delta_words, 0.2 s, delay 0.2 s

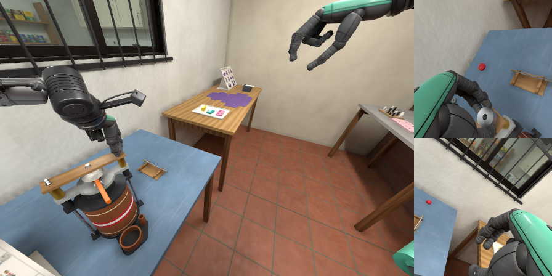R 235 21 384, -28 94 21, -75 -35 56, 30, tips 15 24 124, 24 69 126, 6 69 125, -10 40 66, -22 39 59. L -261 271 327, 0 100 -1, 48 -1 -88, 21, tips 15 -27 124, 24 -64 125, 6 -63 125, -10 -41 57, -22 -41 52. Base. Head -19 27. Camera 569, 2 56 83, 100 -4 0

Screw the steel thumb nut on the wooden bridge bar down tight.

R away 1 open 1t500500500i500501500m500500500r500500499l500500500 L right 3 away 3 cw 46 close 15t502479493i498509497m500509497r500499499l500499499
